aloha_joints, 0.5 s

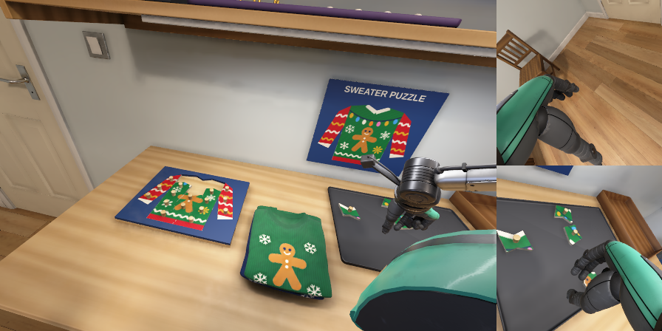R joints 50 136 -73 135 60 -64 118, 210 -577 105, 1 0 -100, -8 -100 0, 22, tips 15 29 125, 24 65 126, 6 65 126, -10 41 66, -22 39 59. L joints -16 35 65 132 54 -99 8, 300 520 166, 1 -1 -100, -91 -41 0, 96, tips 15 12 123, 21 -106 124, 4 -106 125, -13 -107 122, -28 -104 102. Torso joints 226. Base. Head -34 27. Camera 141 -51 495, 66 -50 -56, -55 -83 8
[-0.281, 0.619, 1.132, 2.302, 0.935, -1.733, 0.144, 1.00, 0.015, 0.012, 0.123, 0.021, -0.106, 0.124, 0.004, -0.106, 0.125, -0.013, -0.107, 0.122, -0.028, -0.104, 0.102, 0.870, 2.368, -1.272, 2.357, 1.040, -1.118, 2.063, 0.22, 0.015, 0.029, 0.125, 0.024, 0.065, 0.126, 0.006, 0.065, 0.126, -0.010, 0.041, 0.066, -0.022, 0.039, 0.059, 0.226, 0.000, 0.000, 0.000, -0.595, 0.469]

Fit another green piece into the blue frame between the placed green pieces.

[-0.281, 0.620, 1.132, 2.302, 0.935, -1.733, 0.144, 1.00, 0.015, 0.012, 0.123, 0.021, -0.106, 0.124, 0.004, -0.106, 0.125, -0.013, -0.107, 0.122, -0.028, -0.104, 0.102, 0.906, 2.441, -1.564, 2.216, 0.936, -0.892, 2.023, 0.23, 0.015, 0.028, 0.125, 0.024, 0.065, 0.126, 0.006, 0.065, 0.126, -0.010, 0.041, 0.065, -0.021, 0.039, 0.059, 0.226, 0.000, 0.000, 0.000, -0.595, 0.470]
